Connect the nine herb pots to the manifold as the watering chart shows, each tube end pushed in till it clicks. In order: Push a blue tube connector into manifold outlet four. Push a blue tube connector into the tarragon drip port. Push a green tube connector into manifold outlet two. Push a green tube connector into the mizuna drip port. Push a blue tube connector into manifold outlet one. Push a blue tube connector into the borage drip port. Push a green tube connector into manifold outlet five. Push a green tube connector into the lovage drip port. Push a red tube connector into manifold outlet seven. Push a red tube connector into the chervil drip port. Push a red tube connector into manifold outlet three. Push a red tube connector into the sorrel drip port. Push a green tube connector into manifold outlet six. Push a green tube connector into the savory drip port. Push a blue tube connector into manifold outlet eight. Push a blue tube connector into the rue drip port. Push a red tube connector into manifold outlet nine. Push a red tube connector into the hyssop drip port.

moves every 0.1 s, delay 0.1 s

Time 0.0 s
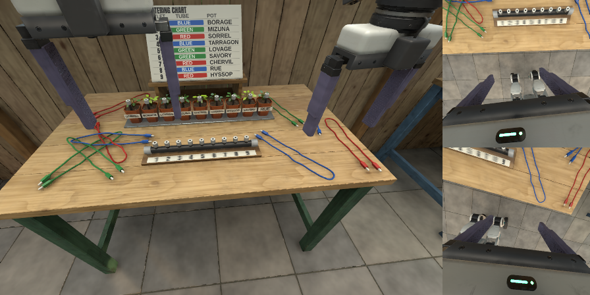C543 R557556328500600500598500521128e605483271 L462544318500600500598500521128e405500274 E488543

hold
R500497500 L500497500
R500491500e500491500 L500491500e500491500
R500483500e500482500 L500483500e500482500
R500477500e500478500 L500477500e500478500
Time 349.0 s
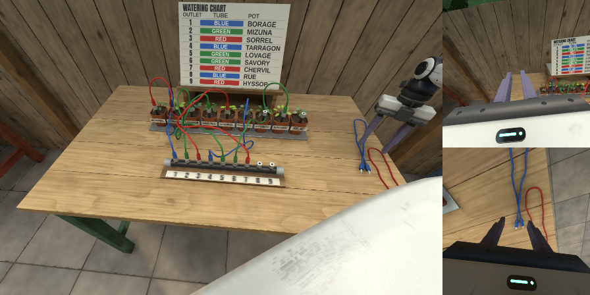C549 R633628361490598485584500446062e615541303 L382517356499536593600500501024e372528228 E475549

R501506498
hold
hold
hold
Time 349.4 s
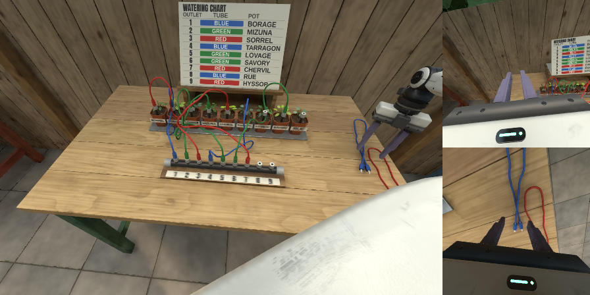C549 R634630361490598486584500445062e615541303 L382517356499536593600500501024e372528228 E475549

R496501493500499500460
R491503486500498500460
R489505480500498500460
R488507478500497500461
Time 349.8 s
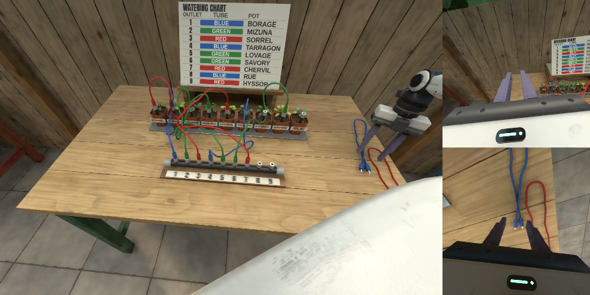C549 R630632354491599485585500448024e620539297 L382517356499536593600500501024e372528228 E475549

R488511478
R488513481500498501500
R491515486
R495515491
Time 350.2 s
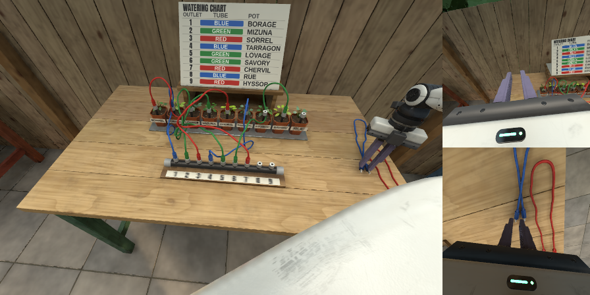C549 R625638347491599485587500450017e624537291 L382517356499536593600500501024e372528228 E475549

R498513496
R499509499
R500505500
R500502500
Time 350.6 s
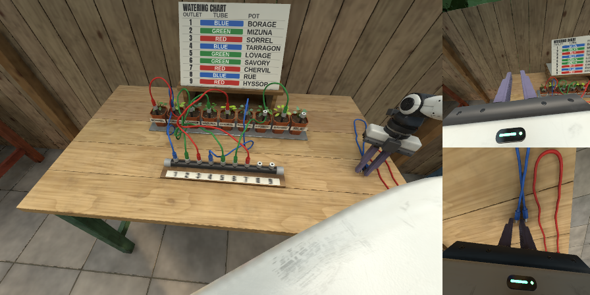C549 R625641346491599485587500450017e623537291 L382517356499536593600500501024e372528228 E475549

R496500503
R492500505
R490500506
R490500506
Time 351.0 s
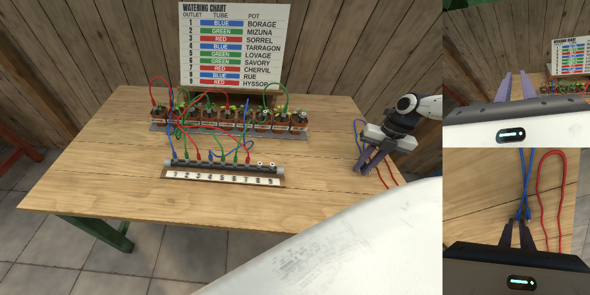C549 R622642348491598485587500450017e622538293 L382517356499536593600500501024e372528228 E475549

R492500504
R494499503500500500506
R498493501
R503486501500501500528
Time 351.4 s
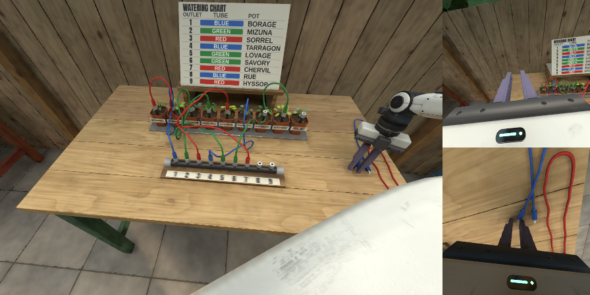C549 R620639349491599485587500450033e622538293 L382517356499536593600500501024e372528228 E475549

R514478510500505500500
R522474520500509500518
R525482524499511500500
R524491523500511500500
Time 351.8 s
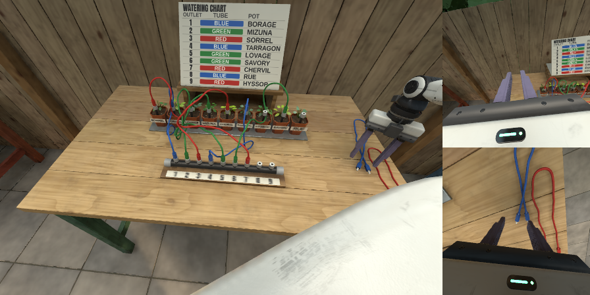C549 R628631356489598486580500440062e620539297 L382517356499536593600500501024e372528228 E475549

R514497515
R505500505500502499500
hold
hold
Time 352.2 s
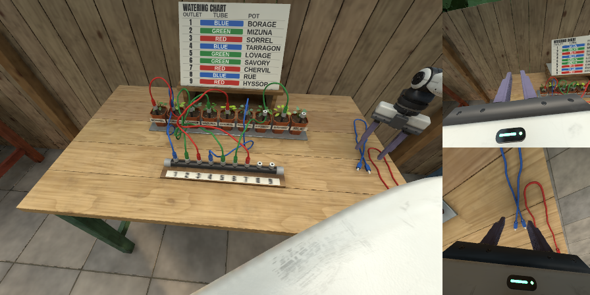C549 R632630360489598487576500436062e617541301 L382517356499536593600500501024e372528228 E475549

R497504494504499496460
R492508489509498493500
R489510486511497492500
R488512488510497492500e515489471
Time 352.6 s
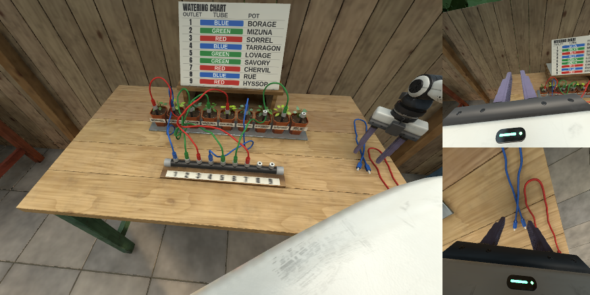C549 R629633356498600497578500438048e624536290 L382517356499536593600500501024e372528228 E475549

R489514491506498495500e508496483
R492514494503499499500e503500494
R496511497
R499509498500500501496
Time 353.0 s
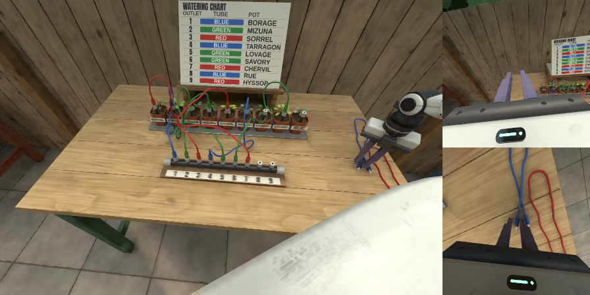C549 R626638353503600504579500439022e626534285 L382516356499536593600500501024e372528228 E475549

R502506501
R505504504
R505502504
hold
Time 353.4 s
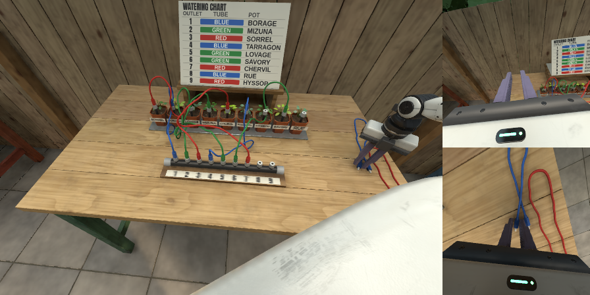C549 R627640354502600503579500439018e626535287 L382516356499536593600500501024e372528228 E475549

hold
R501502501500500500482
hold
hold
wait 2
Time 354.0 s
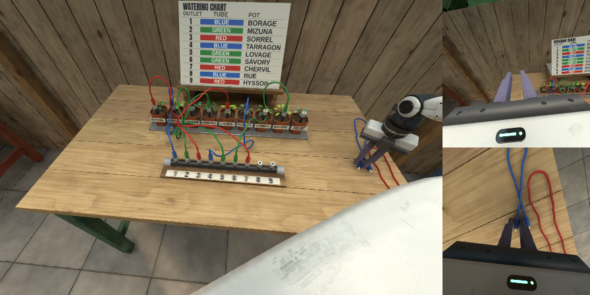C549 R627640354502600503579500439014e625535287 L382516356499536593600500501024e372528228 E475549

hold
hold
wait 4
Re499497501
hold
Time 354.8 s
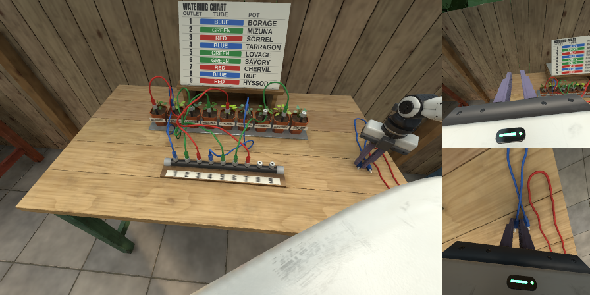C549 R627640354502600503579500439013e625535287 L382516356499536593600500501024e372528228 E475549

hold
Re499496503
hold
hold
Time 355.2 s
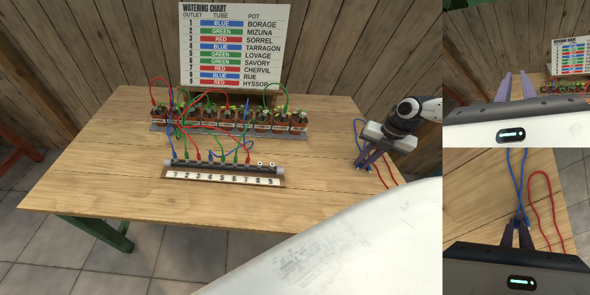C549 R627642354502600503579500439013e625535288 L382517356499536593600500501024e372528228 E475549

R500500500e498497502
Re497495503
hold
hold
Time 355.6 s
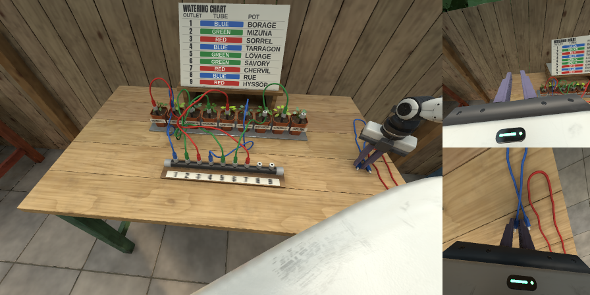C549 R627641354502600503579500439013e624533289 L382518356499536593600500501024e372528228 E475549

Re497496504
hold
hold
Re498495504
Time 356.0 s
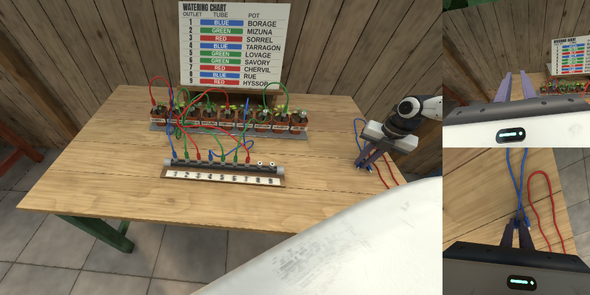C549 R628640354502600503579500439013e624531290 L382516356499536593600500501024e372528228 E475549

hold
R500499500e498495503
R498493502e498492502
R496484505501500499500e498486501
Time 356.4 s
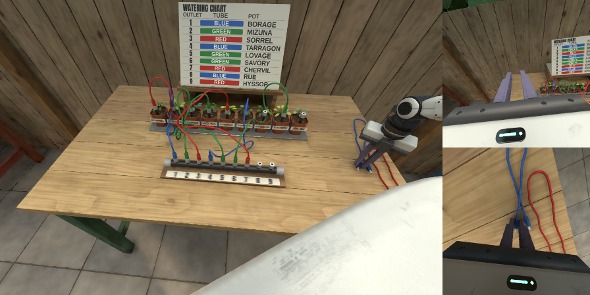C549 R627640354502600503579500439013e623529291 L381517356499536593600500501024e372528228 E475549

R486473515507498497500
R477466524512496495500
R466466527515496494500
R459469528517496494500
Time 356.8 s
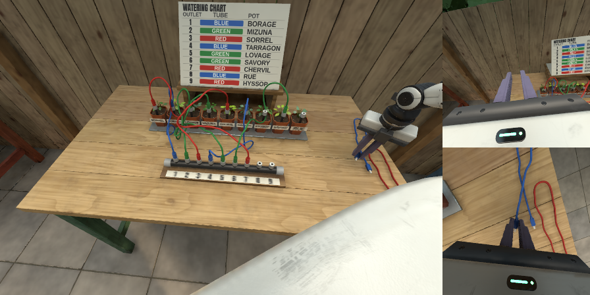C549 R620628362508598516581503442013e621516291 L382517356499536593600500501024e372528228 E475549

R453472525518495493500
R449476521517495493500
R446479517517496492500
R448481514517496492500
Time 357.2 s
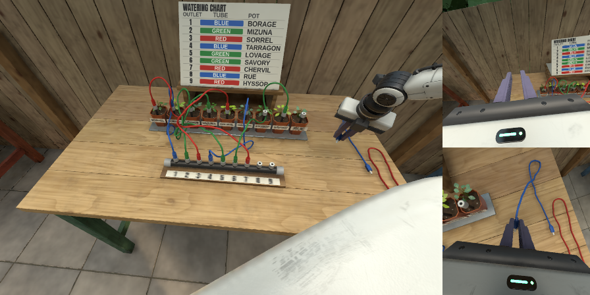C549 R599616372516590541586507450013e619513293 L382517356499536593600500501024e372528228 E475549

R459485509514497494500
R471490505510498496500
R478493503508498497500
R480494501507499497500e506567492
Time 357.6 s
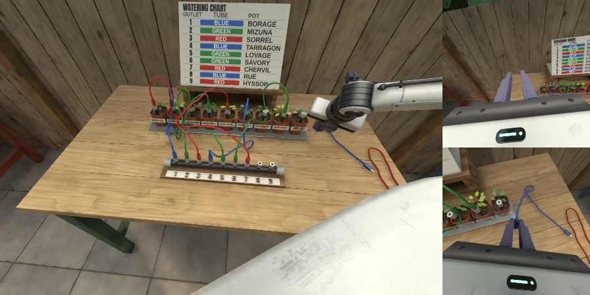C549 R582611375522579558589509455013e622529294 L382517356499536593600500501024e372528228 E475549

R476493500508499496500e499579493
R462492497512497493500e482582502
R451491493515497491500e468579509
R445489487517497490500e458570512
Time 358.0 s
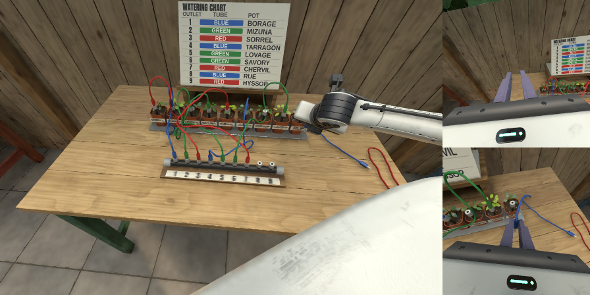C549 R568607374525568569591508459013e615564294 L382516356499536593600500501024e372528228 E475549

R445491481517497490500e454558511
R448493475517497490500e453549507
R452496470516497490500e454543501
R458499465515498490500e457542488
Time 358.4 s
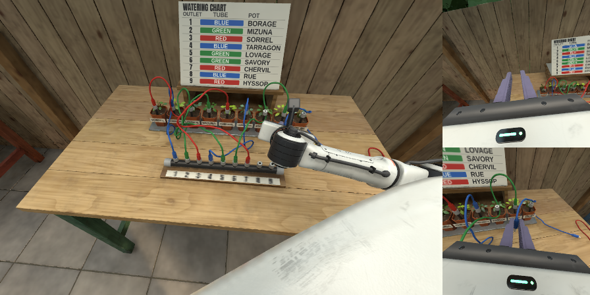C549 R543603363531542585593503464013e595586296 L382516356499536593600500501024e372528228 E475549

R465502464514498492500e462541474
R477505468509499494500e475532470
R487506476505500497500e486520474
R494506486502500499500e494511481
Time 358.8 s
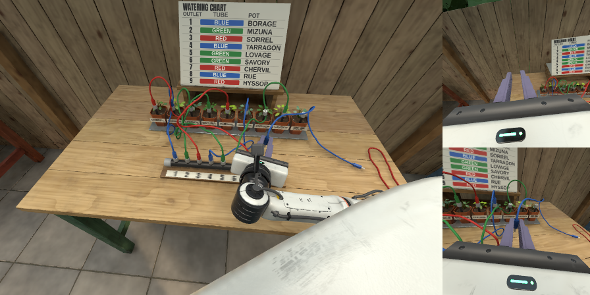C549 R532605350533527590594500466013e583600285 L382517356499536593600500501024e372528228 E475549

R498504494e498506488
R500502498e500503494
hold
hold
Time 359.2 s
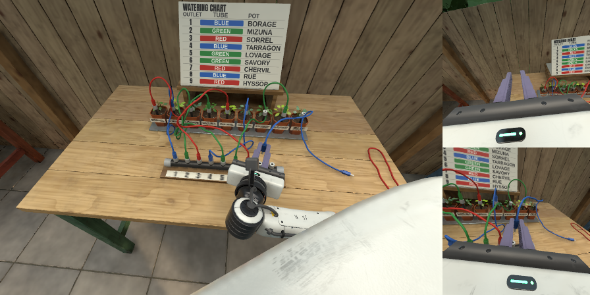C549 R531606347533526591594500466013e583602282 L382517356499536593600500501024e372528228 E475549

hold
hold
hold
hold
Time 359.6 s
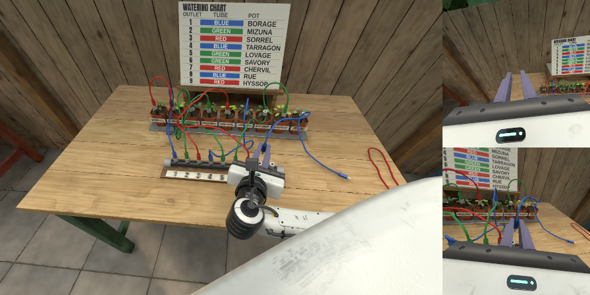C549 R531606347533526591594500466013e583602282 L382517356499536593600500501024e372528228 E475549

hold
hold
hold
hold
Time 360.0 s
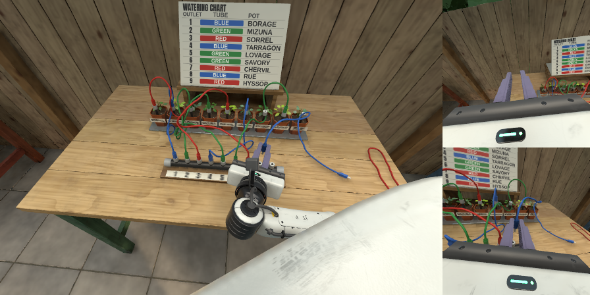C549 R531606347533526591594500466013e583602282 L382517356499536593600500501024e372528228 E475549

hold
hold
hold
hold
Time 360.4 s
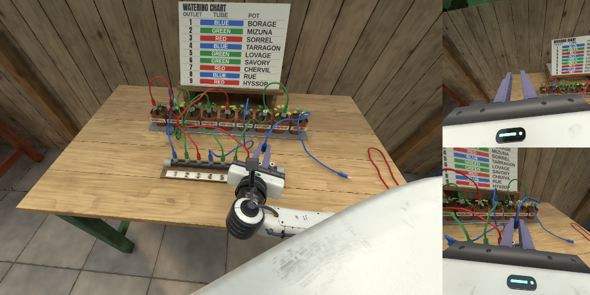C549 R531606347533526591594500466013e583602282 L382517356499536593600500501024e372528228 E475549

hold
hold
hold
hold
